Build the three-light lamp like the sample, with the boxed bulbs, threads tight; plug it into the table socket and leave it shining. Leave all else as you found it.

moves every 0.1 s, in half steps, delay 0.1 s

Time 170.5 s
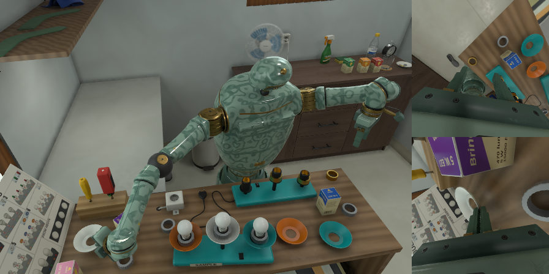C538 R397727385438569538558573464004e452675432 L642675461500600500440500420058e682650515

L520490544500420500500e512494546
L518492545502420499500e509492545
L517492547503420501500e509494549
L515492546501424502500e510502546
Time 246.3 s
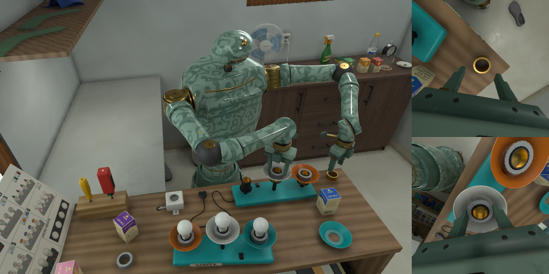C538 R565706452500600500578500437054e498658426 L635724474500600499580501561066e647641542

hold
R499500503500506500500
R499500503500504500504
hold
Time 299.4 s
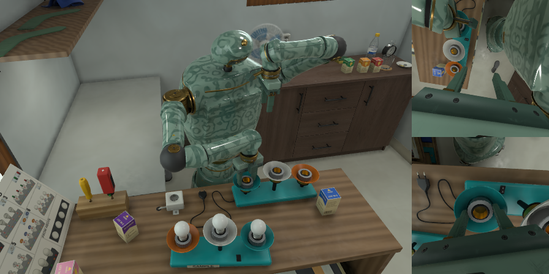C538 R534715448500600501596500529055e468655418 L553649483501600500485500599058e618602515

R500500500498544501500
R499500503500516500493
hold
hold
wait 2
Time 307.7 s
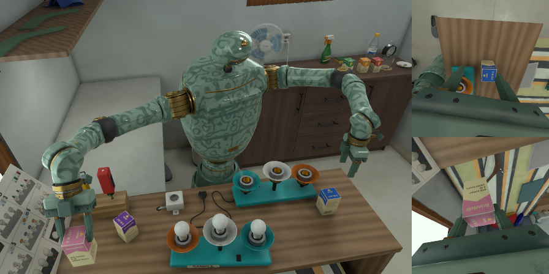C538 R418662349507586450599501515054e406642443 L627695441500600500498500400070e635634514

R622482519502502499500
R624484522502504499500
R623486525
R622488528499502498500
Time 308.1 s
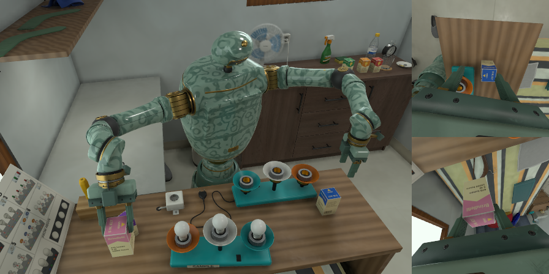C538 R445659354506586450599501513054e411639439 L627695441500600500498500400070e635634514

R620490529499504498500
R621492530e546474467
R621492530500502500500e550470470
R620494533500502500500
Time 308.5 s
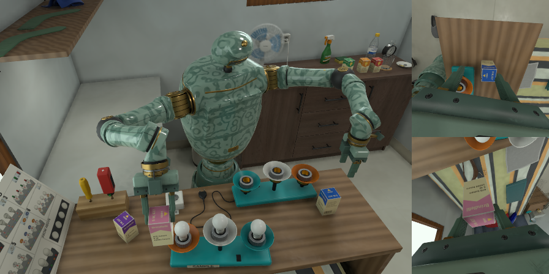C538 R472657360505586450599500510054e421634433 L627695441500600500498500400070e635634514

R619496536502502499500
R619496536502504499500
R617498537
R617500539500502500500
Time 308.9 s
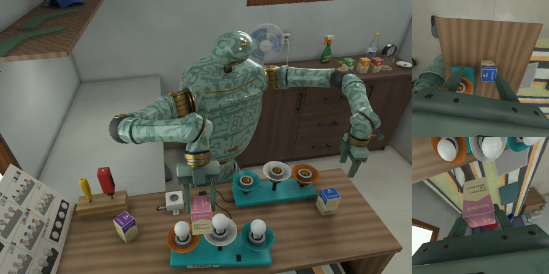C538 R498656368503587450600500507054e437629426 L627695441500600500498500400070e635634514

R616502542500502500500
R617504544499504498500
R617506544499504498500
R615506545
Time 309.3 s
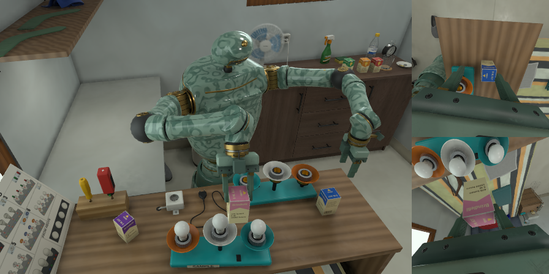C538 R524657377502587450600500505054e457625422 L627695441500600500498500400070e635634514

R614510547500502500500
R611512551500504500500
R610514554
R608518557499502498500
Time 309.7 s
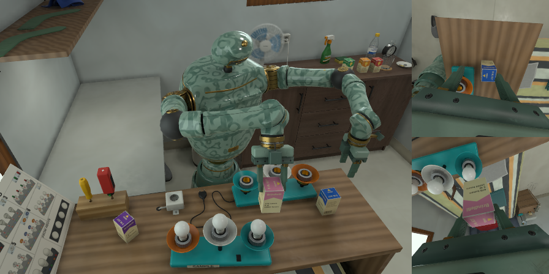C538 R549660388501587450600501502054e481624424 L627695441500600500498500400070e635634514

R605524561499502498500
R601532565499504498500
R592538570e592510540
R571550578497502499500
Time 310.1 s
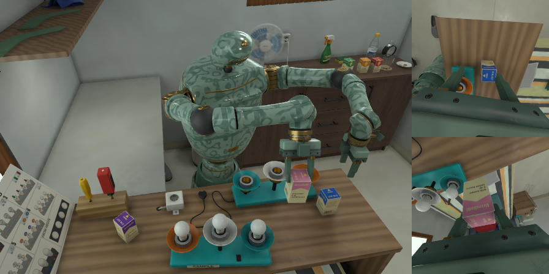C538 R572666402500587450600500499054e502626433 L627695441500600500498500400070e635634514

R550564580497502499500
R526584556
R507598528502500499500e513544495
R498606510
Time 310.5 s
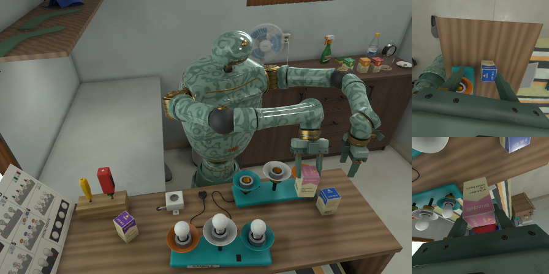C538 R581682416499586449600500498054e510634435 L627695441500600500498500400070e635634514

R497606504e505550493
R498606501e507552496
R498602501
R498584501
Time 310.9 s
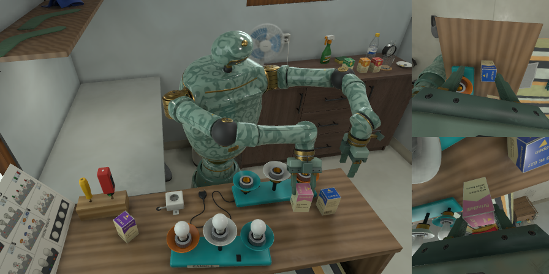C538 R581706417499587450600500498054e512646434 L627695441500600500498500400070e635634514

R498560501e506532504
R499540503e506514504
R499526503e506508504
R500518500
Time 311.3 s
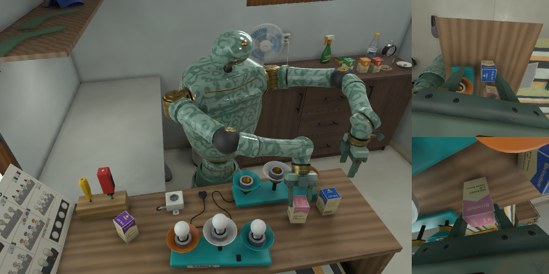C538 R581719417499587450600500498054e513651435 L627695441500600500498500400070e635634514

R500510500
R498504501
R498500501
hold
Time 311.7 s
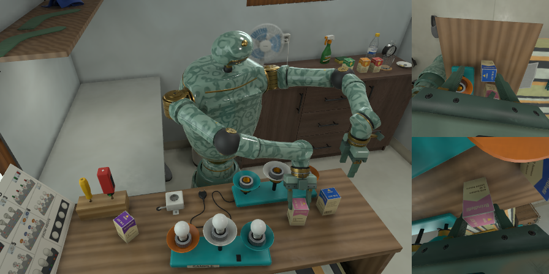C538 R581721417499587450600500498054e513652435 L627695441500600500498500400070e635634514

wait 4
R498498501
hold
hold
hold
R498498501500500500512
hold
hold
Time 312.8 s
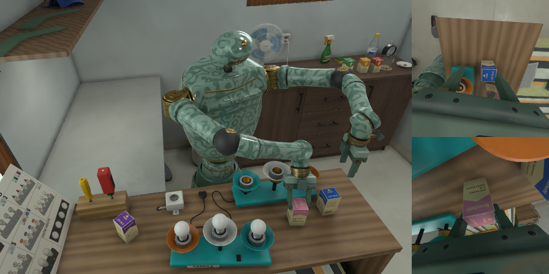C538 R581721417499587450600500498066e513652435 L627695441500600500498500400070e635634514

hold
R501478502502502499500
R499440503504504500500
R496430505515516499500
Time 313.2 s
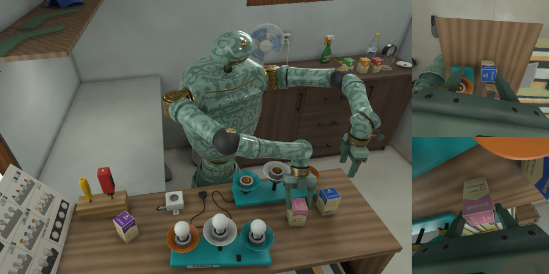C538 R581718417499587451600500497066e512648435 L627695441500600500498500400070e635634514

R490456507529532496503
R487482509539540493504
R485492510540542491500
R484494508540544486500
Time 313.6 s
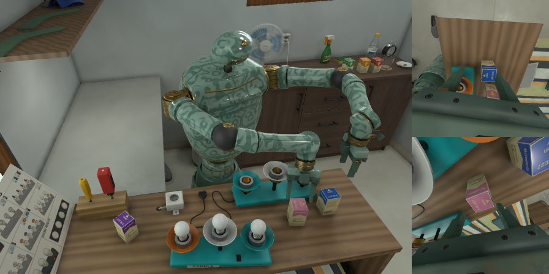C538 R579709419493596473596500473070e510647433 L627695441500600500498500400070e635634514

R485494510538544483500
R485496510537544479504
R486496507535542476500
R488498506533542472500
